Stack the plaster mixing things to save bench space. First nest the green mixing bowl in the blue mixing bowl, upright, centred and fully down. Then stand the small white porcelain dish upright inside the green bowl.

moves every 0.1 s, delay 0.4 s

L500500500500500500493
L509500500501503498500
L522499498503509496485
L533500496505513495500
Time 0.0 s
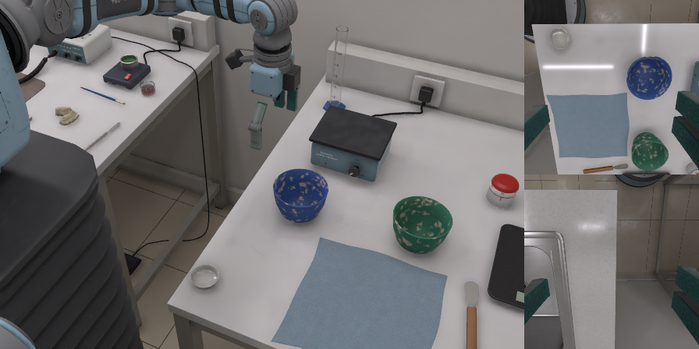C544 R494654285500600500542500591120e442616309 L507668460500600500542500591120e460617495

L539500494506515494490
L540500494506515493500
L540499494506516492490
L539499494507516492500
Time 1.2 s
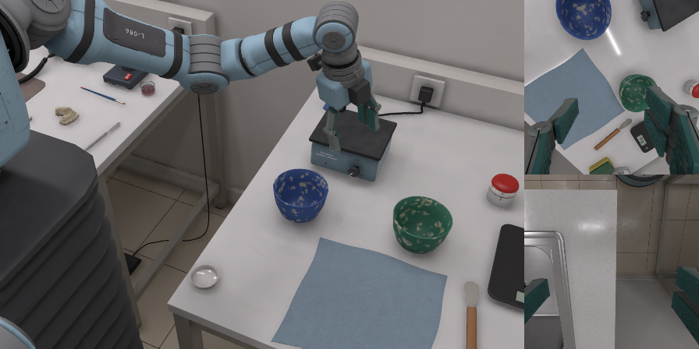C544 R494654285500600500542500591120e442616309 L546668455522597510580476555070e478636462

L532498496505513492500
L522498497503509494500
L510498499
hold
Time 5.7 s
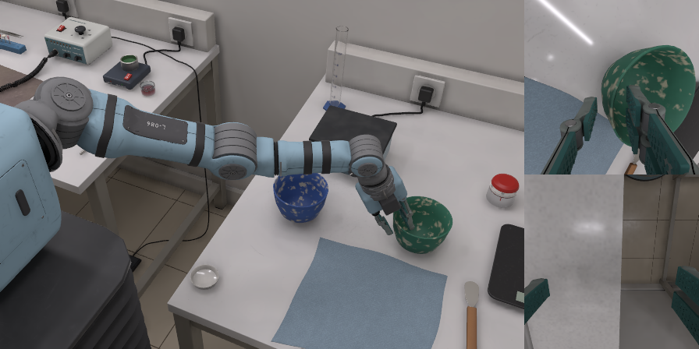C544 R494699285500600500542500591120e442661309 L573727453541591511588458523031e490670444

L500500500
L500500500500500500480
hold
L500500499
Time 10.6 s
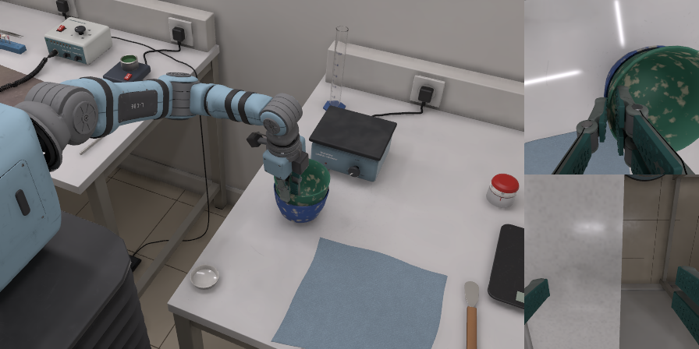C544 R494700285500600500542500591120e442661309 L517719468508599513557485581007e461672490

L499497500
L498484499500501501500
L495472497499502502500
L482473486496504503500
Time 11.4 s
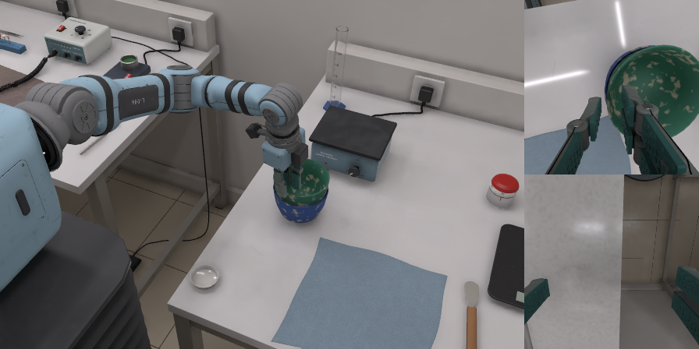C544 R494700285500600500542500591120e442661309 L515712467507599512558486580022e462669491

L455507464491509509500
L458517467491508509500
L464527471492508509500
L471537477492508508500
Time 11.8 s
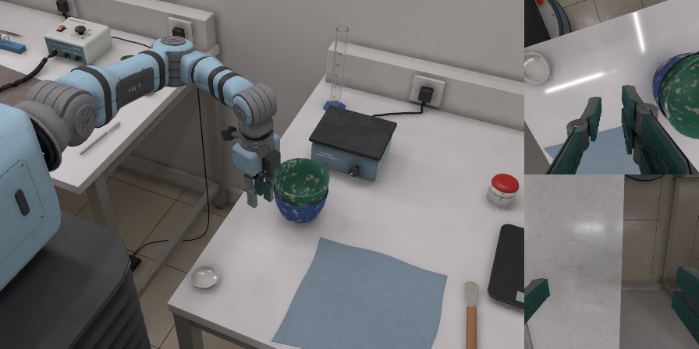C544 R494700285500600500542500591120e442661309 L499709454500600503568498573022e459656497

L480541483492508507500
L487538490494507506500
L493529495496505505500
L497516498
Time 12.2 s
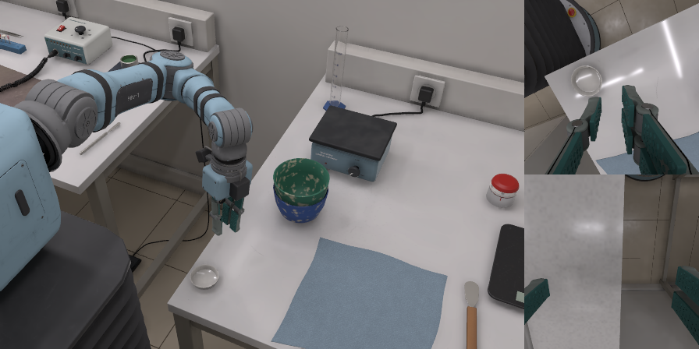C544 R494700285500600500542500591120e442661309 L484715443491599494575511566022e457664496

L500506499
hold
hold
L501512499
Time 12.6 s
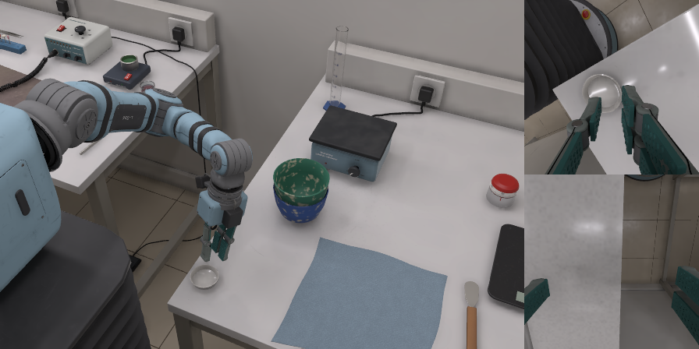C544 R494700285500600500542500591120e442661309 L478731438480597486579524556022e450683490

L502524499499501500500
L502526498
L502520499500500499500
L501511500
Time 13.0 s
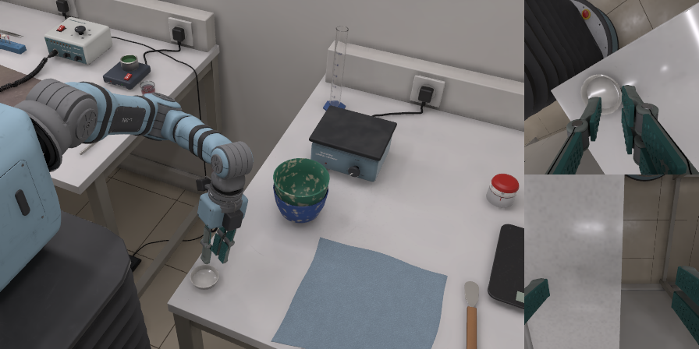C544 R494700285500600500542500591120e442661309 L478732438480597487579524556022e449684489

L500504500
hold
L500500500500500500493
L500499500
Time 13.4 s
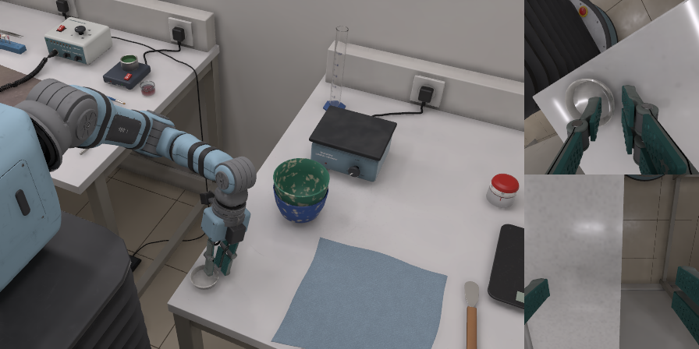C544 R494700285500600500542500591120e442661309 L479742437480597486580525555022e445692484

hold
hold
L500500500500500500485
L500500499
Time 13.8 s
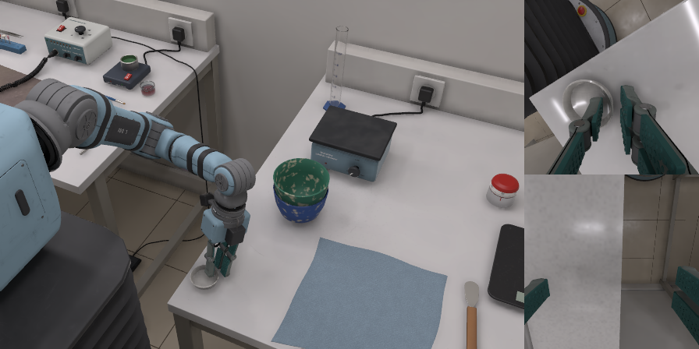C544 R494700285500600500542500591120e442661309 L479743437480597486580524555015e444693484

hold
hold
hold
hold
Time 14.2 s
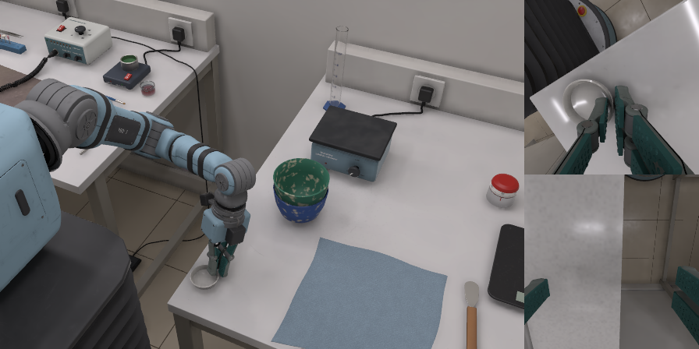C544 R494700285500600500542500591120e442661309 L479742437480597486580524555007e445692484

L509489506501495499500
L518477513502490498500
L524467518503486499500
L527462521503484499500
L528459522503483498500
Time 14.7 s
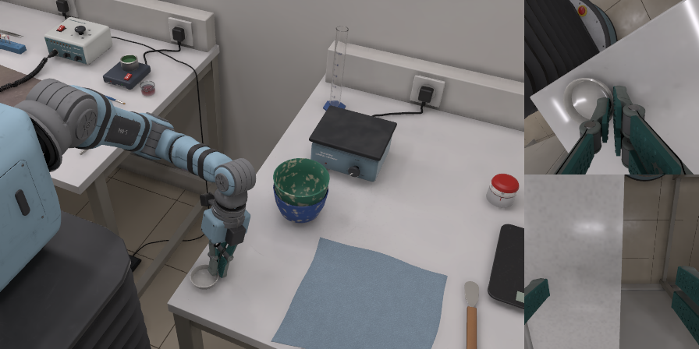C544 R494700285500600500542500591120e442661309 L479742437480597486580524555003e445693483

L529459523503483498500
L530462525503483498500
L532465528503482498500
L533470532503482498500
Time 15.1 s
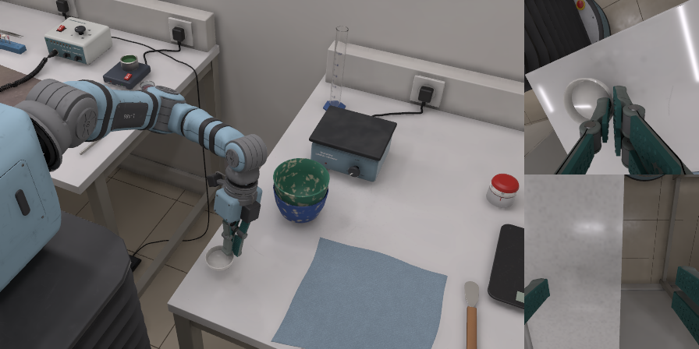C544 R494700285500600500542500591120e442661309 L488731443484598487569521569003e452678491

L533475535503483498500
L534482539504483497500
L534488542504483497500
L532494541504484497500
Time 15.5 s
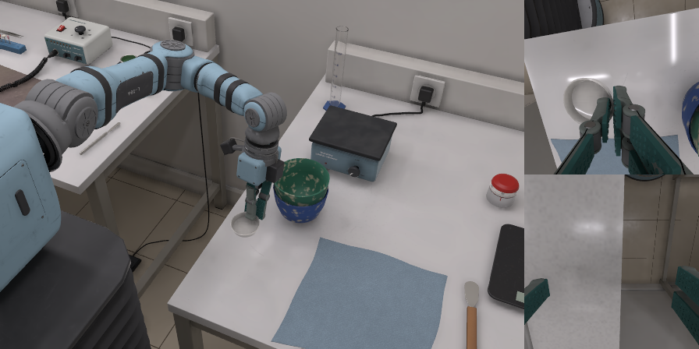C544 R494700285500600500542500591120e442661309 L500715454490599487550516585003e458657498

L529498538505485498500
L524500533505487498500
L518501525504490498500
L510501514503494499500
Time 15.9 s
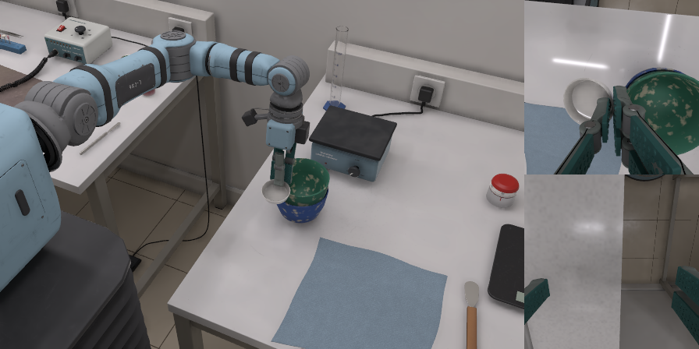C544 R494700285500600500542500591120e442661309 L512707467495599488531513594003e461655497

hold
hold
hold
L500500500
